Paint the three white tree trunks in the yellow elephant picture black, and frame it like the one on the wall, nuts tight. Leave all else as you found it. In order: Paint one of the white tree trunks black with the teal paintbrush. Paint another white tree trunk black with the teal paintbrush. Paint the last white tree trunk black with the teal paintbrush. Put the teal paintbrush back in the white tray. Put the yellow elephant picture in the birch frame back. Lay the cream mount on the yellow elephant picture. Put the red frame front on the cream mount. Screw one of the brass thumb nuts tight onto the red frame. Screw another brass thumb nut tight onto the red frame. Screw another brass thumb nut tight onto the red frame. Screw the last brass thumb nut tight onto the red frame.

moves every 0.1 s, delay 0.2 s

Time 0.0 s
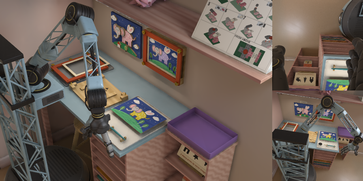C536 R466821582500600500435500576152t500408676i530590678m500590678r470590678e438695678

hold
B495500500
B482500500
B467500500
B459500501
B463500501
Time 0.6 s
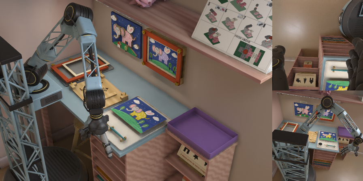C536 R462821579499600500435500576152t500408676i530590678m500590678r470590678e435695676

B476500500
hold
hold
hold
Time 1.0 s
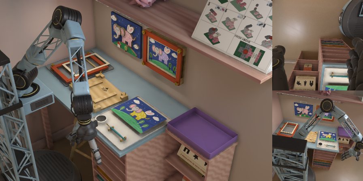C536 R452821570500600500435500576152t500408676i530590678m500590678r470590678e424694666

hold
hold
hold
hold
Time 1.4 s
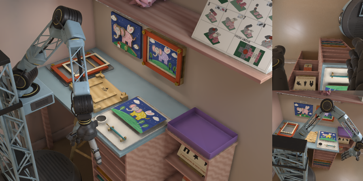C536 R452821570500600500435500576152t500408676i530590678m500590678r470590678e424694666

Ri500505498r500505498
Ri500516492r500516492
Ri500522488r500522488
Ri500522486r500522486
Ri500516489r500516489
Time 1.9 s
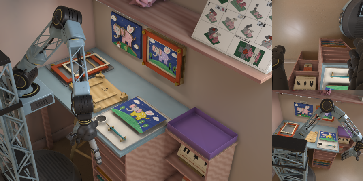C536 R452821570500600500435500576152t500408676i530596676m500590678r470596676e424695666

Ri500512491r500512491
Ri500508494r500508494
Ri500505496r500505496
R500500501t500501500m500499500
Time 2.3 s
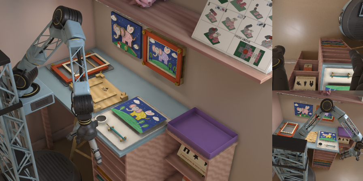C536 R452821570500600500435500576152t500407676i530620661m500590678r470620661e424695666

R504503510500495500500t500505500m500495500
R508506521500490501500t500508500m500492500
R510507527500487501500t500510500m500491500
R511508528501487501500t500510499m500491499
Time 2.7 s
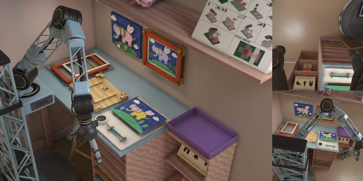C536 R453821571500600500433500574152t500409676i530624657m500588678r470624657e424694667

R511508527501487501500t500509499m500490499
R511508527501487501500t500507500m500490500
R510508527500487500500t500506500m500490500
R510508527500487500500t500507500m500489500
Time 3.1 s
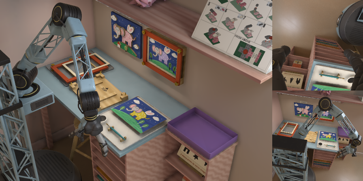C536 R457825583498600500420498559130t500422676i530624657m500575678r470624657e423692672

R510508527501487501500t500507500m500489500
R511508527501487501500t500508500m500489500
R511509527501488501500t500508500m500489500
R510508527501488501500t500508500m500488500
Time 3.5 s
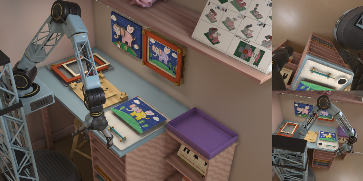C536 R461828595497600500409497542109t500429676i530624657m500562678r470624657e421690677

R511508527500487501500t500509500m500488496
R511508527500487500500t500509500m500488491
R510508528501487500500t500509499m500489486
R510508527501487501500t500509499m500490486
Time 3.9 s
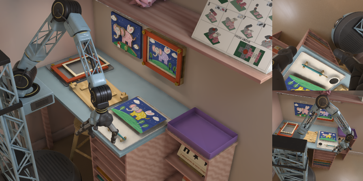C536 R465832607495600500403496524086t500438676i530624657m500547677r470624657e421690682

R511508527500487501500t500509498m500491491e499499508
R511508528500487501500t500510494m500491496
R510507527500488500500t500511489m500494499
R510508527500488501500t500511486m500495500
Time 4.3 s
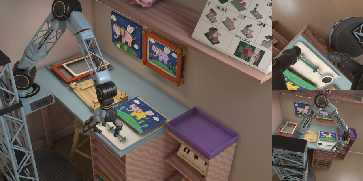C536 R470836619494600500400494504061t500448675i530624657m500533661r470624657e420689686

R510508527500487501500t500510488m500497500
R511508527500487501500t500510492
R510508527500487501500t500508497
R511508527500487500500t500506500m500499500
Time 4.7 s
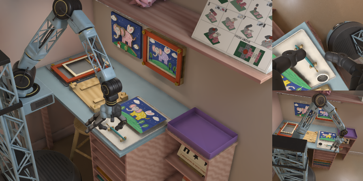C536 R474839631493600498401493485039t500463661i530624657m500526660r470624657e421690691

R511508527500487500500t500494503m500498499
R510508527500487501500t500503500m500499500
R509510526500488501500
R508513522500488501500
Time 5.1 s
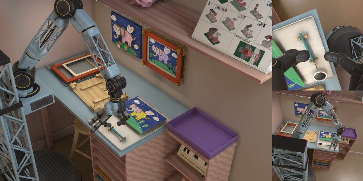C536 R478843642493600496406492466032t500469658i530624657m500525660r470624657e422691695

R506517516501487501500
R505521510500487500500
R502526505500487500500t500501500
R500527502500488500500e514511491
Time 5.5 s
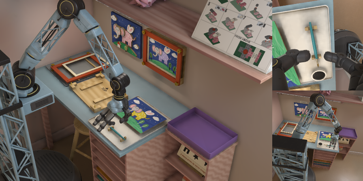C536 R481848652492600495415490449028t500472658i530624657m500524660r470624657e425693699

R500518500500492500500e509507492
hold
R500500501
hold
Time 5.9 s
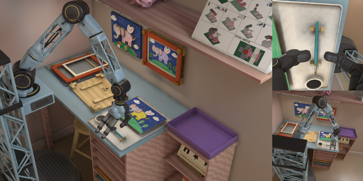C536 R482859653492599493425490435028t500473658i530624657m500524660r470624657e430698697

R500501500
R498506500
R497512501
R498514501
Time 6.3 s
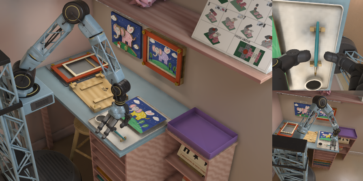C536 R482859653492599493425490435028t500473658i530624657m500524660r470624657e430698696

R499512501
R499510500
R500509500
R500509500
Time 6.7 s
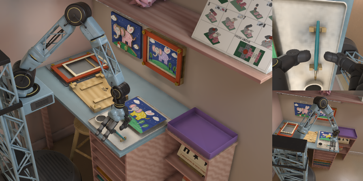C536 R481864653492599493425490435028t500473658i530624657m500524660r470624657e433700696

R500509500
hold
hold
hold
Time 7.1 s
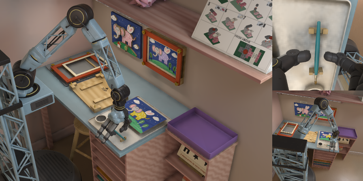C536 R481868653492599493425490435028t500473658i530624657m500524660r470624657e436703695

hold
Rt500501500m500499500
Rt500505500m500495500
hold
Rt500504500m500495500
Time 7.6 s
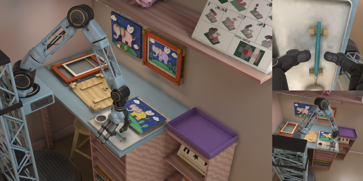C536 R481868653492599493425490435028t500473658i530624657m500524660r470624657e436703695

Rt500503500m500495500
Rt500503500m500495500
Rt500503500m500495500
Rt500504500m500495500
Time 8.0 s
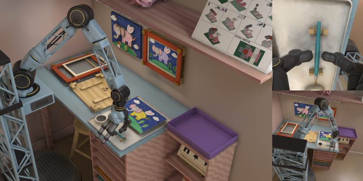C536 R481868653492599493425490435017t500478658i530624657m500518660r470624657e436703695

Rt500504500m500495500
Rt500504500m500495500
Rt500505499m500495500
Rt500500499m500499499
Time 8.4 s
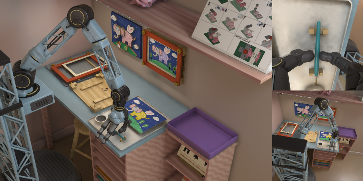C536 R481868653492599493425490435007t500481658i530624657m500512660r470624657e436703695

R500501500t500501498i500498501m500497497r500498501
Rt500502498i500494505m500495496r500494505
Ri500493506r500493506
Rt500503499i500493506m500494498r500493506
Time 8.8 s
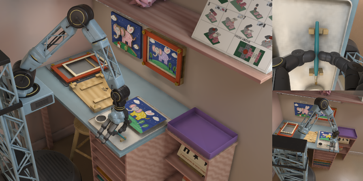C536 R481868653492599493425490435005t500483658i530624658m500511660r470624658e436703695

Rt500504498i500492506m500493497r500492506
Ri500492506r500492506
Rt500505498i500492505m500492496r500492505
R500499501t500504498i500492505r500492505
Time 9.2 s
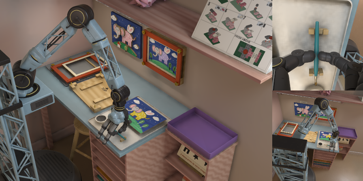C536 R481868653492599493425490435004t500483658i530615665m500510660r470615665e436703695

R500494501t500503499i500492505m500494497r500492505
R499487500i500493504m500495497r500493504
R497483502498500499500i500496502m500496498r500496502
R496483506496500497500t500502499i500500499r500500499
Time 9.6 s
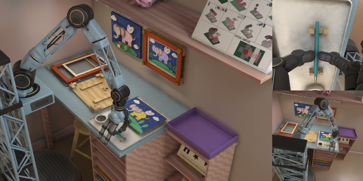C536 R481867654492599493425490435004t500483658i530605671m500510660r470605671e435702696

R493484512492500494500i500504497m500497498r500504497e478483522
R488485516489500492500i500507496r500507496e474482530
R488487516489500491500i500507496r500507496e475486534
R491490514490500492500i500506496r500506496e480491534
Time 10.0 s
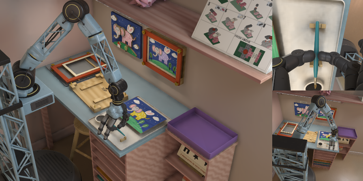C536 R480860656497599488424490436004t500483658i530603672m500510660r470603672e428696701

R492493512491500494500i500505497r500505497e484496535
R492493512492500494500i500504497r500504497e485499538
R492493511492500494500i500503498r500503498
R493493511492500495500i500502499r500502499
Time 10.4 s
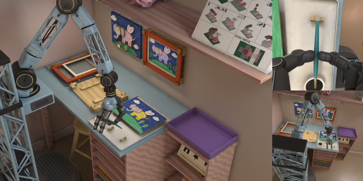C536 R475856661509596474423490437004t500483658i530610667m500510660r470610667e418691715

R493493511493500495500i500502499r500502499
R494493510493500495500t500501500
R495495505495500496500
hold
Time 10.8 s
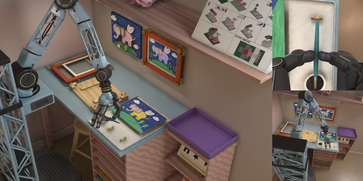C536 R472852666518592464422491438004t500483658i530614665m500510660r470614665e411692731

hold
hold
R500507499
R499514497
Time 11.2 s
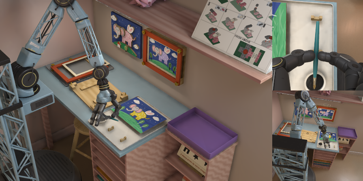C536 R471851667521589461422491438004t500482659i530614665m500510660r470614665e408694738

R499517496t500502499i500501499m500498500r500501499
R498515497
R498512498
R499509499
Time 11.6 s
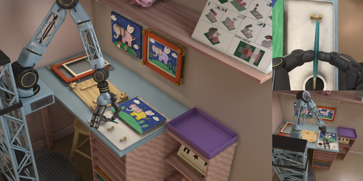C536 R471856666521589460422491438004t500482659i530614665m500510660r470614665e413697738

R500506500
hold
R500501501
R500501500
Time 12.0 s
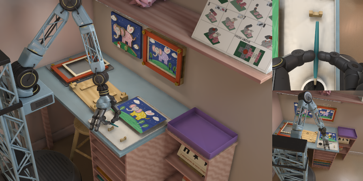C536 R470860666521589460422491438004t500483659i530615664m500510661r470615664e417699737

R500502500
hold
R500501500
hold
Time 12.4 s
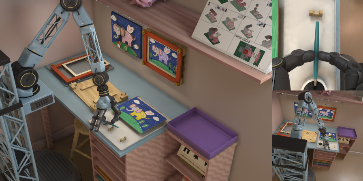C536 R470861666521589460422491438004t500483659i530615664m500510661r470615664e417700737

hold
R500500500
hold
hold
R500491500
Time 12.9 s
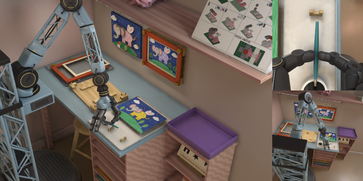C536 R470861666521589460422491438004t500483659i530615664m500510661r470615664e417700737

R500483501
R501482505500495500500
R504486511500489499500
R508491519500481497500
